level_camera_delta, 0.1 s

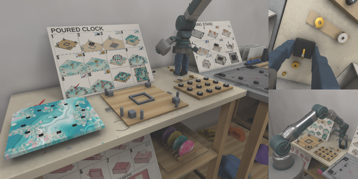R 235 276 876, -8 100 -5, -75 -9 -66, 55. Base. Camera 280, -1 39 92, 100 2 0

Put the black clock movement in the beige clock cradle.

R500500500500500500490 B500500500
